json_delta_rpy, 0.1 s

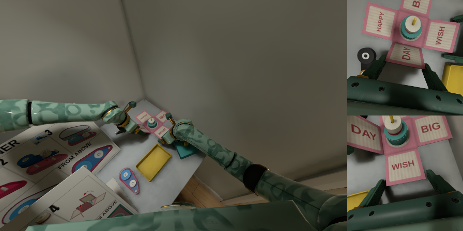R 475 7 20, 41 38 -83, 68 -73 1, 97. L 501 162 61, 24 -25 -94, -73 -68 -1, 83. Base. Camera 133 -6 597, 64 -5 -77, -8 -100 0

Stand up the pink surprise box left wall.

{"left": {"grip": 0.71}}
